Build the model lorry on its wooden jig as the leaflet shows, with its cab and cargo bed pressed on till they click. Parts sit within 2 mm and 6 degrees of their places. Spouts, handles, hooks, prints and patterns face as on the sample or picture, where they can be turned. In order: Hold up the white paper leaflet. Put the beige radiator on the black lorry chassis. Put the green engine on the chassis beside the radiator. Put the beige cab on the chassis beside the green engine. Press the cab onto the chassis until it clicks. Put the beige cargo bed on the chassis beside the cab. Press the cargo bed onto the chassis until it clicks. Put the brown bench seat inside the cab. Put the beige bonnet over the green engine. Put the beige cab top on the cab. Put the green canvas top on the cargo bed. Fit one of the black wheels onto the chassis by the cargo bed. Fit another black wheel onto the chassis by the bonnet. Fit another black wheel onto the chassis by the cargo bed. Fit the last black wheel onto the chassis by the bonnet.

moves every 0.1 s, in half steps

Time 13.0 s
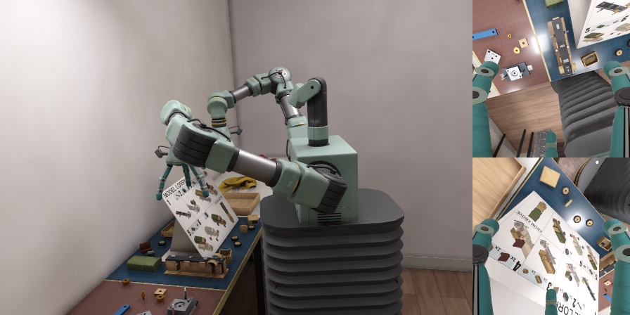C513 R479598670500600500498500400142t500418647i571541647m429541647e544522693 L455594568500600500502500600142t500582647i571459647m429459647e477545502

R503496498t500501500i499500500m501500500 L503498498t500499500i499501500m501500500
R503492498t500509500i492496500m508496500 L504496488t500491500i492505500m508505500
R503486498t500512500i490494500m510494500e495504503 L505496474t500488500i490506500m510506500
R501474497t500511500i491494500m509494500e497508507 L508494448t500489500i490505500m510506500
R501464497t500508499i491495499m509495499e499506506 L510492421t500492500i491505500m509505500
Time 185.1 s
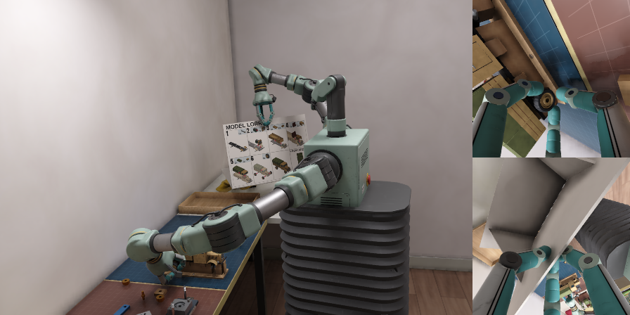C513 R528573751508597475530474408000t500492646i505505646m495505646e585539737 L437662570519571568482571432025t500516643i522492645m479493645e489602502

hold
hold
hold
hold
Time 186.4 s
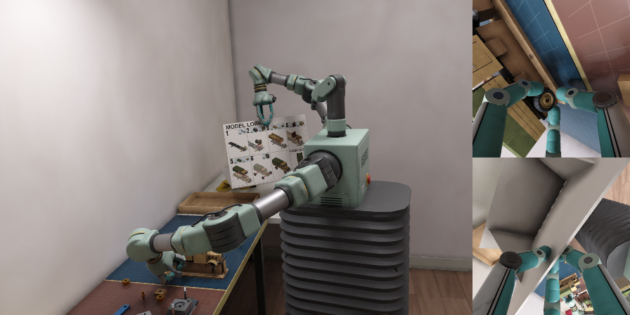C513 R528573751508597475530474408000t500492646i505505646m495505646e585539737 L437662570519571568482571432025t500516643i522492645m479493645e489602502

L505496504497500500500
L506496509496500502500
L507496510
L506498509
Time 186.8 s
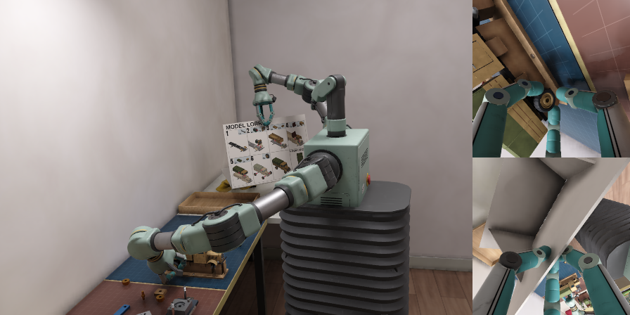C513 R528573751508597475530474408000t500492646i505505646m495505646e585539737 L438662572518572567482569430025t500516643i522492645m479493645e489602502

L506498509
L506498509
L506496512
L506496512
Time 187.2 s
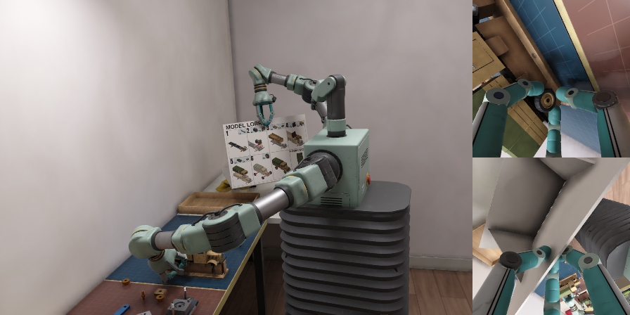C513 R528573751508597475530474408000t500492646i505505646m495505646e585539737 L438662573518572567482569430024t500516643i521493645m479494645e489602503

L506496515500500500500
L506496515
hold
L506496512
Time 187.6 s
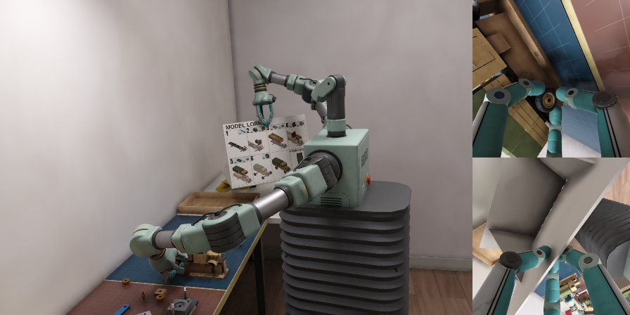C513 R528573750508597476530474408000t500492646i505505646m495505646e585539737 L439662574518572567482569430024t500516643i521494644m479495644e489602503

hold
L505496506
L504498501
L502498497
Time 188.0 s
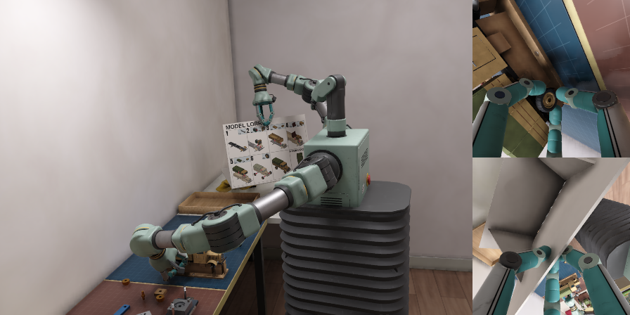C513 R528573750508597476530474408000t500492646i505505646m495505646e585539737 L439662574518572567482569430024t500516643i521495644m479495644e489602503

hold
L502498497
hold
hold
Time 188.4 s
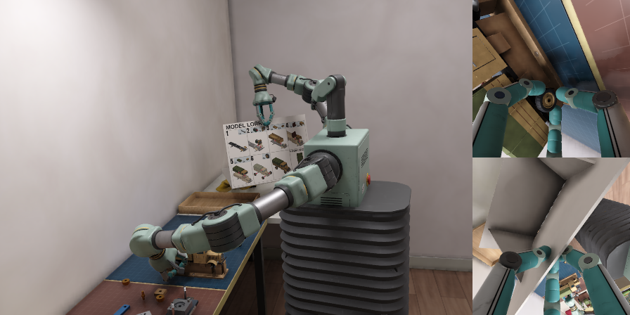C513 R528573751508597475529474408000t500492646i505505646m495505646e585539737 L439662574518572567482569430024t500516643i521495644m478495644e489602503

hold
hold
hold
hold
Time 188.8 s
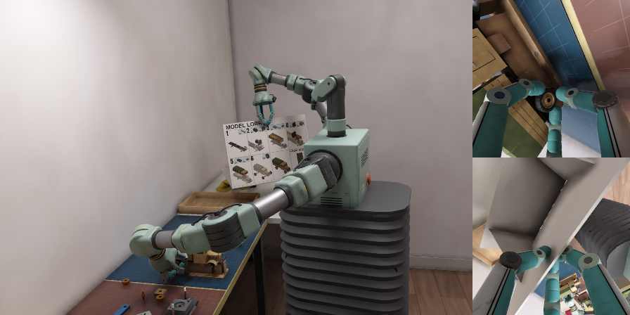C513 R528573751508597475530474408000t500492646i505505646m495505646e585539737 L439662574518572567482569430024t500516643i521494644m478495644e489602503

hold
hold
hold
hold
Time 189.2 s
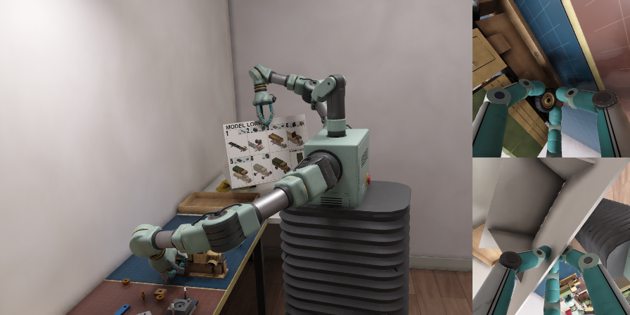C513 R528573751508597475530474408000t500492646i505505646m495505646e585539737 L439662574518572567482569430024t500516643i521494644m478495644e489602503

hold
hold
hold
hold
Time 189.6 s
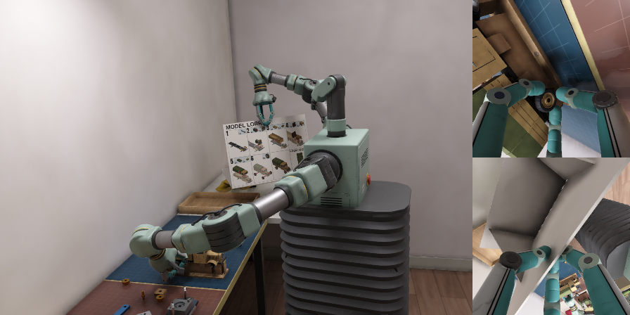C513 R528573751508597475530474408000t500492646i505505646m495505646e585539737 L439662574518572567482569430024t500516643i521494644m478495644e489602503

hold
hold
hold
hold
